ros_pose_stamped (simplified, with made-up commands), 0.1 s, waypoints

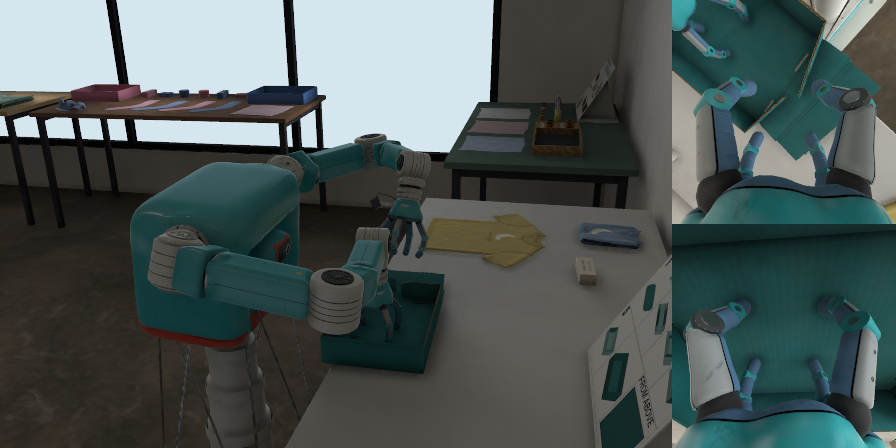R 364 -1 15, 0 0 -100, 73 69 0, 92, tips 0 -53 123, 53 0 123, 0 53 123, -53 0 123. L 377 216 122, -9 -39 -92, -99 15 3, 79, tips 0 46 123, 46 0 124, 0 -46 123, -46 0 123. Base. Camera 689 -1294 781, -28 89 -35, 96 28 -4
right_pose: {position: {x: 0.3643, y: -0.0006, z: 0.0150}, orientation: {x: 0.396, y: 0.918, z: 0.001, w: 0.002}}
right_gripper: {position: 0.0920}
right_thumb: {thumb_x: 0.0000, thumb_y: -0.0526, thumb_z: 0.1230}
right_index: {index_x: 0.0533, index_y: 0.0000, index_z: 0.1232}
right_middle: {middle_x: 0.0000, middle_y: 0.0528, middle_z: 0.1227}
right_ring: {ring_x: -0.0526, ring_y: 0.0000, ring_z: 0.1234}
left_pose: {position: {x: 0.3772, y: 0.2162, z: 0.1225}, orientation: {x: 0.642, y: -0.739, z: 0.123, w: 0.165}}
left_gripper: {position: 0.0791}
left_thumb: {thumb_x: 0.0000, thumb_y: 0.0463, thumb_z: 0.1234}
left_index: {index_x: 0.0461, index_y: 0.0000, index_z: 0.1236}
left_middle: {middle_x: 0.0000, middle_y: -0.0462, middle_z: 0.1234}
left_ring: {ring_x: -0.0463, ring_y: 0.0000, ring_z: 0.1234}
base: {forward: 0.0000, left: 0.0000, turn_left: 0.000}

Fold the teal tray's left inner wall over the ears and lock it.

right_pose: {position: {x: 0.3645, y: -0.0011, z: 0.0056}, orientation: {x: 0.397, y: 0.918, z: -0.007, w: 0.003}}
right_gripper: {position: 0.0914}
right_thumb: {thumb_x: 0.0000, thumb_y: -0.0524, thumb_z: 0.1230}
right_index: {index_x: 0.0606, index_y: 0.0000, index_z: 0.1230}
right_middle: {middle_x: 0.0000, middle_y: 0.0523, middle_z: 0.1229}
right_ring: {ring_x: -0.0556, ring_y: 0.0000, ring_z: 0.1241}
left_pose: {position: {x: 0.3784, y: 0.2332, z: 0.1165}, orientation: {x: 0.734, y: -0.632, z: 0.125, w: 0.214}}
left_gripper: {position: 0.0794}
left_index: {index_x: 0.0459, index_y: 0.0000, index_z: 0.1234}
left_middle: {middle_x: 0.0000, middle_y: -0.0465, middle_z: 0.1229}
left_ring: {ring_x: -0.0461, ring_y: 0.0000, ring_z: 0.1234}
base: {forward: -0.0005, left: 0.0000, turn_left: 0.000}
